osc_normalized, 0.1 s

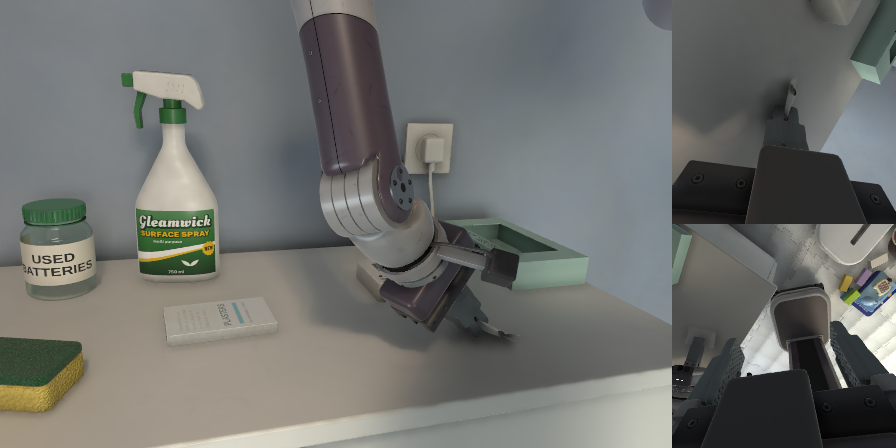R 409 62 1033, 0 0 -100, 0 -100 0, 94. L 298 337 780, 65 -29 -70, 64 -29 71, 2. Camera -251 217 1030, 85 45 -26, 47 -88 3

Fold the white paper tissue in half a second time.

[0.000, 0.000, 0.000, 0.000, 0.000, 0.000, -1.00, 0.000, 0.000, 0.000, 0.000, 0.000, 0.000, 0.93]
